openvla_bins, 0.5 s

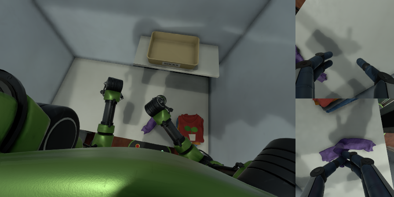R 67 73 847, 0 40 92, -47 81 -35, 0, tips 0 -7 145, 12 2 147, -12 3 146. L -204 -32 880, 0 40 92, -52 -79 34, 56, tips 0 37 146, 12 -36 147, -12 -36 147. Base. Camera 967, 0 -40 -92

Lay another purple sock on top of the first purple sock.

112 167 151 128 132 139 0 128 128 128 128 128 128 128 128 128 128 128 128 128 128 128 113 128 128 128 128 128 128 128 128 128 128 128 128
